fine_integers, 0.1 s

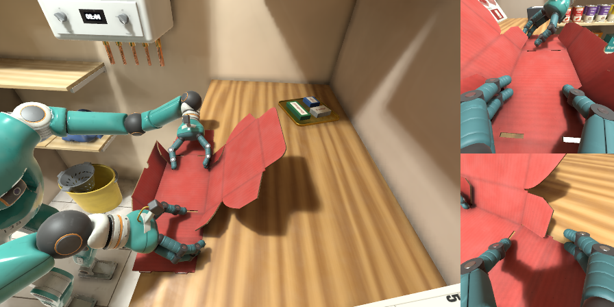R 733 -57 24, 64 48 -60, 59 -81 -2, 85, tips 0 -51 145, 12 50 147, -12 52 146. L 675 156 20, 19 -89 -42, -98 -16 -10, 81, tips 0 50 145, 12 -49 147, -12 -47 147. Base. Camera 862 -304 492, -10 74 -66, 99 14 1
73314,-5748,2384,-24566,-7783,-12080,8522,0,-5148,14505,1151,4985,14652,-1152,5183,14600,67519,15563,1978,16480,-14910,11440,8095,0,4978,14543,1151,-4908,14683,-1152,-4747,14693,0,0,0

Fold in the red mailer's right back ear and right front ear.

72817,-5671,894,-25378,-8067,-12603,8349,0,-5136,14509,1151,5009,14652,-1151,4732,14700,67701,15669,1562,16608,-14822,11314,8298,0,4964,14610,1152,-4884,14680,-1152,-4998,14699,22,5,2
